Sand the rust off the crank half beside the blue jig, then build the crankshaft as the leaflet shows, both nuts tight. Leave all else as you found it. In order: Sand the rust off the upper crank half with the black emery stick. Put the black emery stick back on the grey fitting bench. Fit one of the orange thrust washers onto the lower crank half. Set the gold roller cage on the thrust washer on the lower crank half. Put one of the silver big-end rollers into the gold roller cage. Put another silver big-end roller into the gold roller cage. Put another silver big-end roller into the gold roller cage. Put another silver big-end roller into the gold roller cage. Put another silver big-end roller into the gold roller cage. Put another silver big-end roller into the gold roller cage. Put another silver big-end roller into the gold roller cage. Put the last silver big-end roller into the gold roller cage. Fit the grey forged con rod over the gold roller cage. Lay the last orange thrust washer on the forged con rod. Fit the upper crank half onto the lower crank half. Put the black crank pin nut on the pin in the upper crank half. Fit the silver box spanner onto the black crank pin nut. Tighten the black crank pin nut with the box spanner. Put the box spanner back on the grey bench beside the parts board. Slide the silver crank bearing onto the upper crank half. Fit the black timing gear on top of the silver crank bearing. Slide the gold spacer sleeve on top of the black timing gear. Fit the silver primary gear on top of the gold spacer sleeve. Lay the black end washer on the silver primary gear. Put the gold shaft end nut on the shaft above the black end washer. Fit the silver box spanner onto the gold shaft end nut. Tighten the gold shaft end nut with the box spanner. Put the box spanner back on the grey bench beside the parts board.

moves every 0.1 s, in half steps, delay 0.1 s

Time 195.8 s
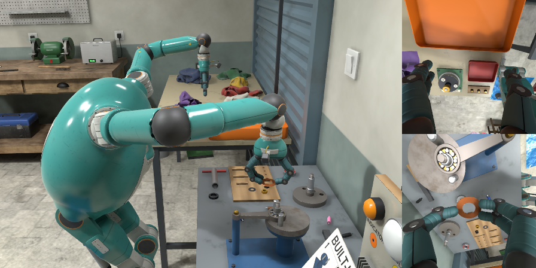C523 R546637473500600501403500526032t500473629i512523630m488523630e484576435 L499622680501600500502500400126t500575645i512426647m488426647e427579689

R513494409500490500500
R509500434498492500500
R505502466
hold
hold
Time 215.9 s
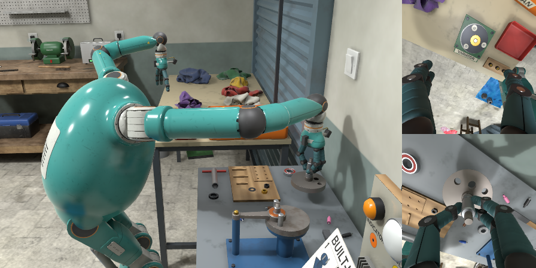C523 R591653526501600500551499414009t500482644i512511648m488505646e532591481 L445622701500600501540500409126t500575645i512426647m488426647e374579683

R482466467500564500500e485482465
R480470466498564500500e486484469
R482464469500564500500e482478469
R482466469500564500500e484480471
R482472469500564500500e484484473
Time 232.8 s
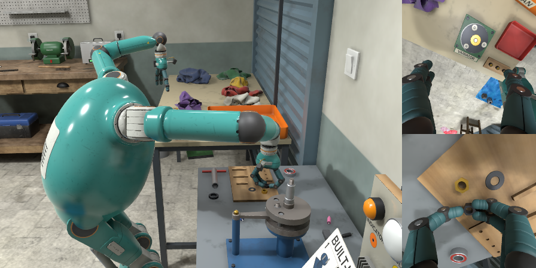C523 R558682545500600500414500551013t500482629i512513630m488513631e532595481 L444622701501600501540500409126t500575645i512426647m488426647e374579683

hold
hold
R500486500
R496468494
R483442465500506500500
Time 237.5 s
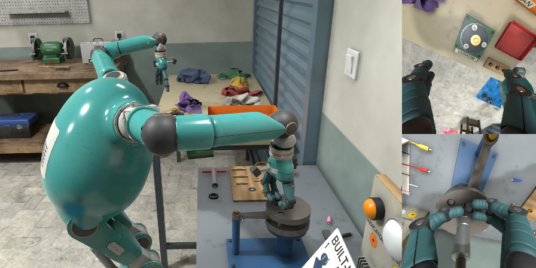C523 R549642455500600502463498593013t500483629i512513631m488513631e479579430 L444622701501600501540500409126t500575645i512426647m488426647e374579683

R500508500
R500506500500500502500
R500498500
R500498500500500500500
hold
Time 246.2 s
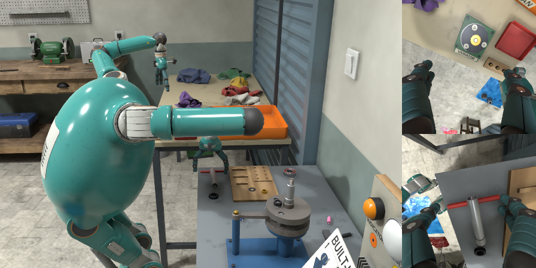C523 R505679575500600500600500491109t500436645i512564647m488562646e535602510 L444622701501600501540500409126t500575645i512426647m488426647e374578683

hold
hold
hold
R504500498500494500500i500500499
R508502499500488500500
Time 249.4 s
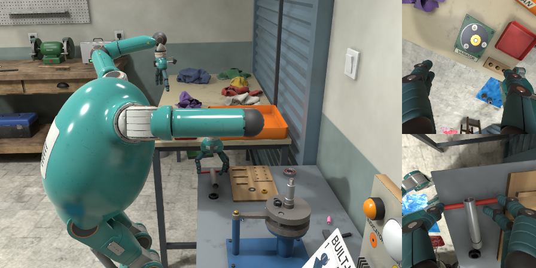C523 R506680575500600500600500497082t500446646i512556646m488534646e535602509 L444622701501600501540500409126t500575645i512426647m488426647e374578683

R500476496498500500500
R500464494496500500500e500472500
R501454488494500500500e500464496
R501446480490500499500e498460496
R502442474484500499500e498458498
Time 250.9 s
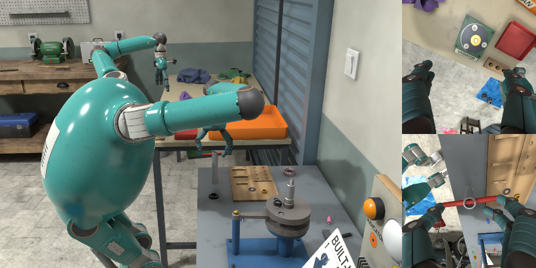C523 R509647550500599488600499497082t500446646i512556646m488534646e531580486 L445622701501600501540500408126t500575645i512426647m488426647e374579683

R526454426516504501500
R530454416510504501500
R533454410506504500500
R533454406504506500500
R533454404504508500500
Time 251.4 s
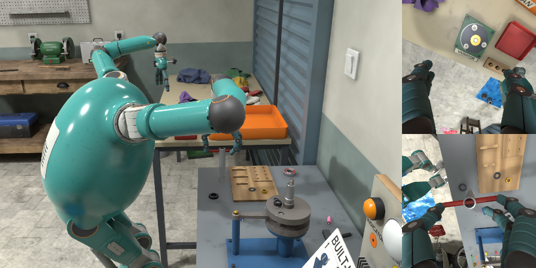C523 R516635530499600503600501494082t500446646i512556646m488534646e513576453 L444622701501600501540500409126t500575645i512426647m488426647e374579683

R533456404504508500500
R535456404504508498500
R535456404504506498500
R533458402504506500500e430508465
R533460402504508500500e442512472
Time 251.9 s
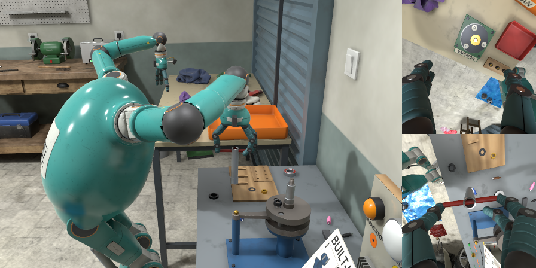C523 R525623504500600508599501487082t500446646i512556646m488534646e487575435 L444622701501600501540500409126t500575645i512426647m488426647e374579683

R535462402504508498500e451510478
R535462402504508498500
R533466404502506500500
R531468408502506498500
R530472414502506498500
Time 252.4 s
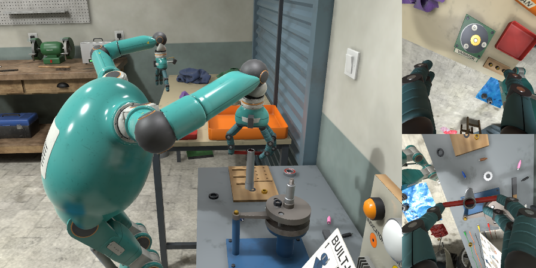C523 R534613477500599513598502481082t500446646i512556646m488534646e475577429 L444622701501600501540500409126t500575645i512426647m488426647e374578683

R528476420502506498500
R525482430e502504500
R523488440500502500500e506506500
R518492451500502500500
R513492457
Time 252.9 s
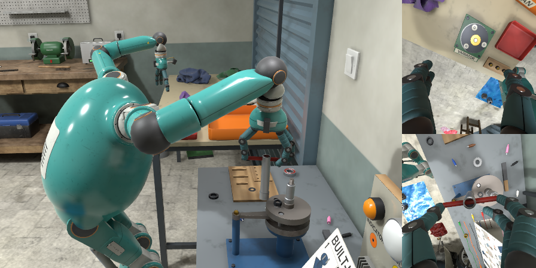C523 R541607457501599515597502477082t500446646i512556646m488534646e473577429 L444622701500600501540500408126t500575645i512426647m488426647e374579683

R511496465500502500500
R510498473
R507500481
R505500486500502498500
R503498492
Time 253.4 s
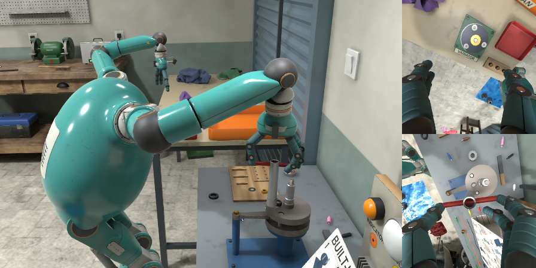C523 R544607448502599516597502475082t500446646i512556646m488534646e474577429 L444622701501600501540500409126t500575645i512426647m488426647e374578683

R502498494500500500500
hold
hold
hold
R500498502502500498500
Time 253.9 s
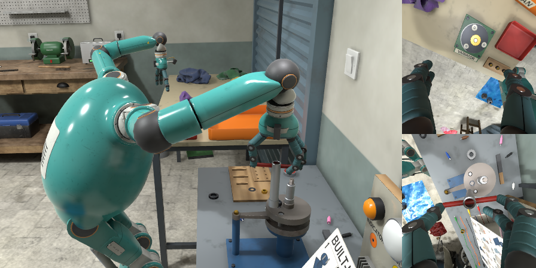C523 R545607446502599516597502475082t500446646i512556646m488534646e474577430 L445622701501600501540500409126t500575645i512426647m488426647e374578683

R502498504506500498500
R505498508508498499500
R509498511510498499500
R511498515510500499500
R511498519506500498500
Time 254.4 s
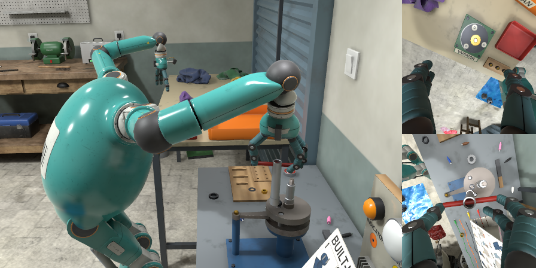C523 R546606448503598522597503476082t500446646i512556646m488534646e475577430 L444622701501600501540500409126t500575645i512426647m488426647e374578683

R511498519
R509498515502500500500
R505498510
R504498504
R502498502
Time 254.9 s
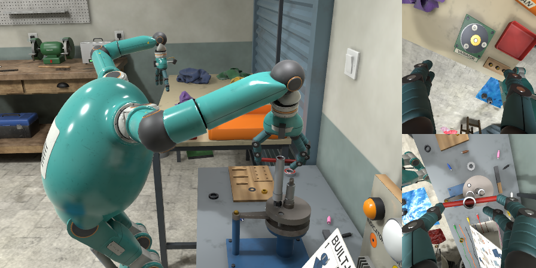C523 R548606452503597525597503476082t500446646i512556646m488534646e477577430 L445622701501600501540500409126t500575645i512426647m488426647e374578683

hold
hold
hold
R498506498
R498510496
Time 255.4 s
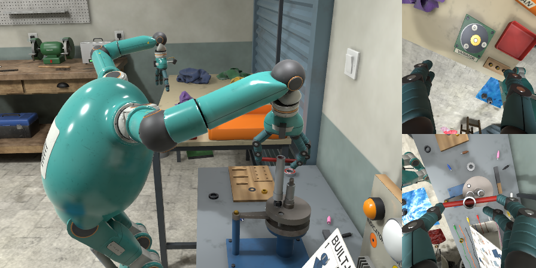C523 R548606452503597525597503476082t500446646i512556646m488534646e477577430 L444622701501600501540500409126t500575645i512426647m488426647e374578683

hold
R500502498
hold
hold
hold
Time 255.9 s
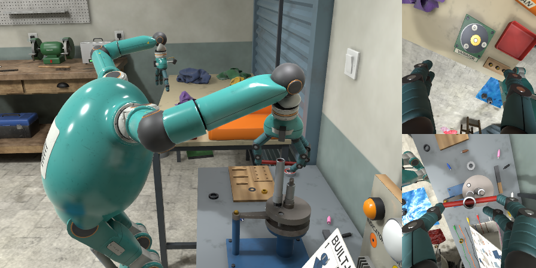C523 R548608452503597525597503476082t500446646i512556646m488534646e477577430 L444622701501600501540500409126t500575645i512426647m488426647e374578683

hold
R502500502
hold
R502502502
R500504502
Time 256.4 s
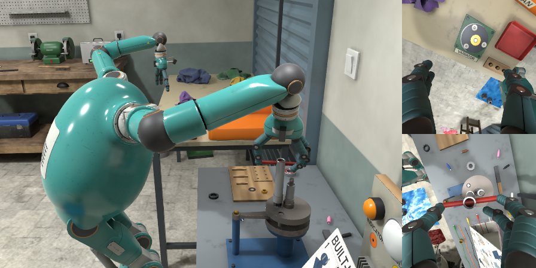C523 R549608452503597525597503476082t500446646i512556646m488534646e477577430 L444622701501600501540500409126t500575645i512426647m488426647e374578683

R500504502
R500506500
R500508500
R500508500
R500508500
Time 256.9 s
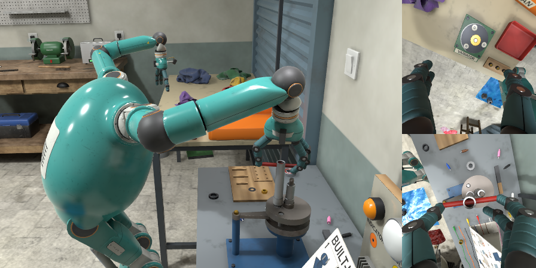C523 R549610452503597525597503476082t500446646i512556646m488534646e476577430 L444622701501600501540500409126t500575645i512426647m488426647e374578683

R500510500
R498508500
R498504500
hold
hold
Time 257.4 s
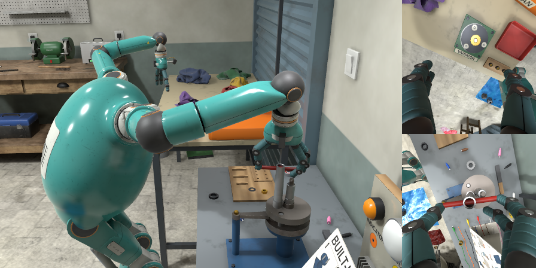C523 R549612452503597525597503476082t500446646i512556646m488534646e476577430 L444622701501600501540500409126t500575645i512426647m488426647e374578683

Rt500509500i500487501
Rt500501500i500499500
Rt500499500i500501500m500502500
Rt500497500i500502500m500503500
Rt500496500i500503500m500505500
Rt500494500i500506500m500511500
Rt500489499i500512500m500526500
Rt500494499m500524500
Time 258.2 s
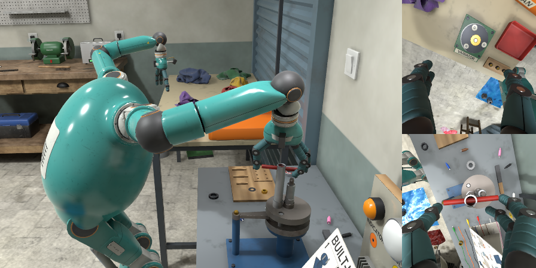C523 R549612452503597525597503476095t500440646i512563646m488541646e476577430 L444622701501600501540500409126t500575645i512426647m488426647e374578683

Rt500497500
Ri500499500
Rt500501501i500495501
Rt500501500i500493500
R502502504494500500500i500494500
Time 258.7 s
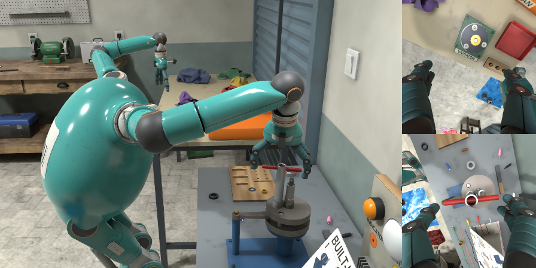C523 R549612452503597525597503476113t500435646i512568646m488562646e476577430 L444622701501600501540500409126t500575645i512426647m488426647e374578683

R505506514484500501500
R508508525476500504500
R510504529474500504500
R516500523476500502500
R531498512482500503500
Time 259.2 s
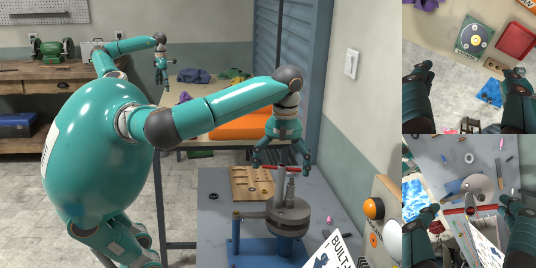C523 R550613457501600507597501476109t500436645i512563646m488562646e480576432 L444622701501600501540500409126t500575645i512426647m488426647e374578683

R548500508488502503500
R557500516494506502500
R563500515498508500500
R575500496500508500500
R571500465500510498500
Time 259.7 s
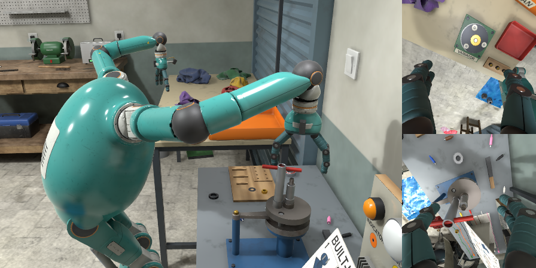C523 R565613460500600500596500472109t500436645i512563646m488562646e495576438 L444622701501600501540500408126t500575645i512426647m488426647e374578683

R551502436500510498500
R518500417500510498500
R478500414500512500500
R445498430498512500500
R422498464498510498500
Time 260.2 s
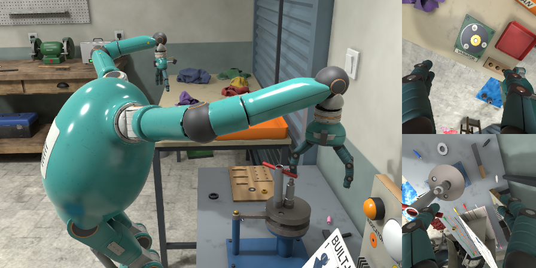C523 R570613441500600501592501461109t500436645i512563646m488562646e500577442 L445622701501600501540500409126t500575645i512426647m488426647e374578683

R417500504500510500500e419498456
R429500541500510500500
R461500567500510500500t500498500
R500500576500510502500
R537500567502510502500t500498500
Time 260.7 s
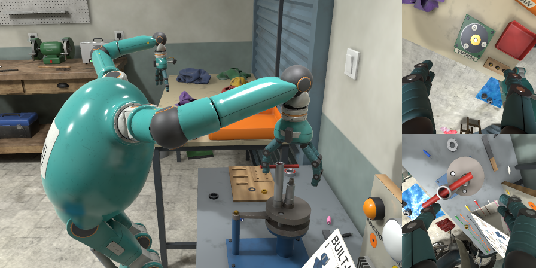C523 R554613448501600499588499453109t500437646i512563646m488562646e483576433 L444622701501600501540500409126t500575645i512426647m488426647e374578683

R567500541502510500500
R576500504502510500500
R571500463500512500500
R547500431500512500500
R510502415500510498500t500501500
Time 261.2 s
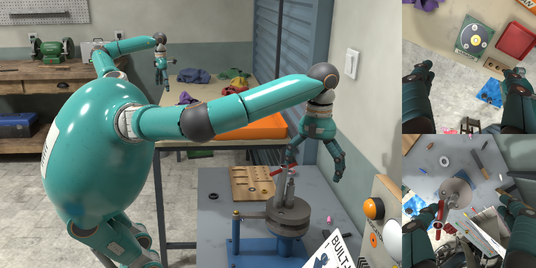C523 R571613450499600500583501444111t500434645i512563646m488562646e499576441 L444622701501600501540500408126t500575645i512426647m488426647e374578683

R472500418498510498500t500502500
R439498435498510500500
R420500468500510500500t500503500
R415500510500510500500e417500458
R430500547500510500500
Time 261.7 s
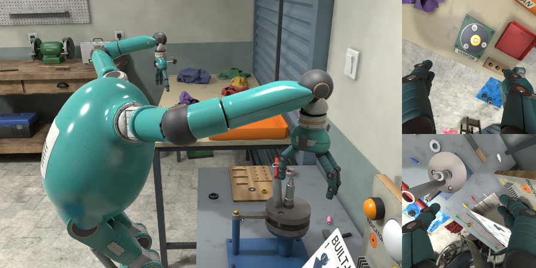C523 R559613435500600500577500436108t500437646i512563646m488562646e489575436 L445622701501600501540500408126t500575645i512426647m488426647e374578683

R464500574500510500500
R504500577500510502500t500497500
R541500565502510502500
R566500535502510500500t500497500
R579500496500510500500
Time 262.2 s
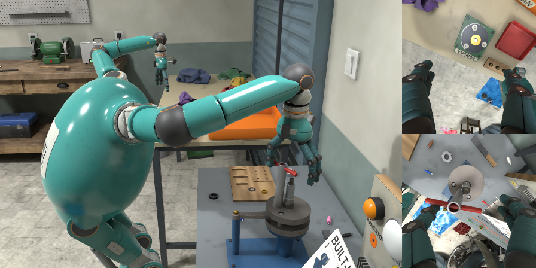C523 R557613452500600500570500429109t500436646i512563646m488562646e486575434 L444622701501600501540500409126t500575645i512426647m488426647e374578683

R567500459500510500500
R541502431500512500500
R504500416500512498500
R464500419498510498500t500502500
R434500441498510500500t500503500
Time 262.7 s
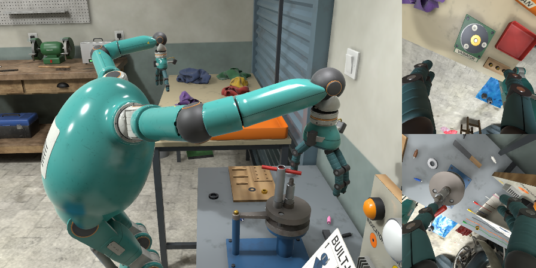C523 R568613438500600501562501422113t500433645i512563646m488562646e497576440 L445622701501600501540500408126t500575645i512426647m488426647e374578683

R416500476500510500500t500504500e417502458
R417500516500510500500
R436500553500510500500t500501500
R459500559500508502500
R483500535t500498500
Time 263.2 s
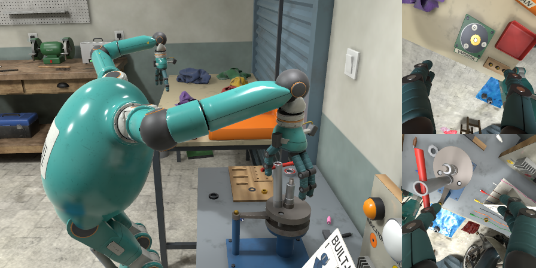C523 R549613439501600499554499416107t500438645i512563646m488562646e478576431 L444622701501600501540500409126t500575645i512426647m488426647e374578683

R497500510
hold
Rt500498500
R507500517500502500500t500504500i500494500m500494500
R525500548500506500500t500505500
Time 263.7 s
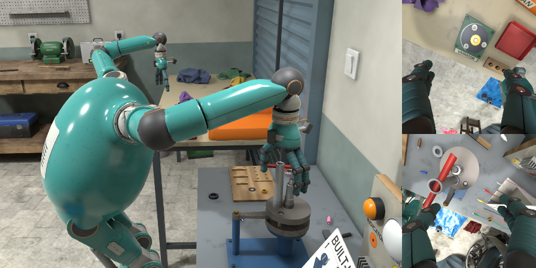C523 R547613442500600500553500415108t500437645i512563646m488562646e477576431 L444622701501600501540500409126t500575645i512426647m488426647e374578683

R546500558500510500500i500494500m500494500
R567500537500512500500i500494500m500495500
R572500499500512500500t500501500m500496500
R561500458500510498500t500498500i500499500m500499500
R533500432500510498500t500505501i500495501m500494501
